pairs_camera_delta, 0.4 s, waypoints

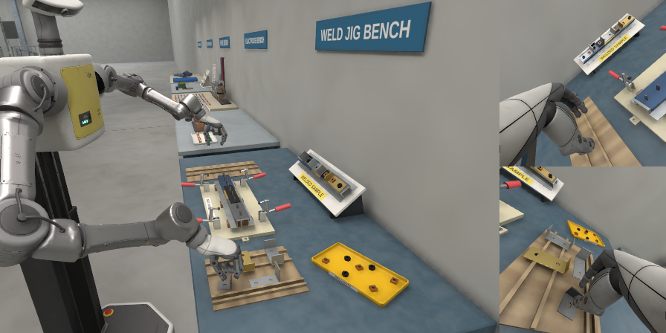R -56 308 902, 13 92 36, 99 -13 -4, 9, tips 16 32 134, 17 68 135, 7 47 80, -11 43 71. L -177 -123 1624, 3 93 36, -99 8 -10, 50, tips 13 -18 134, 26 -83 136, 7 -84 136, -11 -44 71. Base. Camera 649, -3 -93 -36

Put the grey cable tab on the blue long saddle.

R: position x=+0 y=+7 z=+4 rotation rx=+0.0 ry=+0.1 rz=-0.1 grip=+1 thumb thumb_x=+0 thumb_y=+0 thumb_z=+0 index index_x=+0 index_y=+0 index_z=+0 middle middle_x=+0 middle_y=+0 middle_z=+0 ring ring_x=+0 ring_y=+0 ring_z=+0 | L: position x=+0 y=+0 z=+0 grip=-1 thumb thumb_x=+0 thumb_y=+0 thumb_z=+0 middle middle_x=+0 middle_y=-1 middle_z=+0 ring ring_x=+0 ring_y=+0 ring_z=-1 | base forward=+0 left=+0 turn_left=+0.0
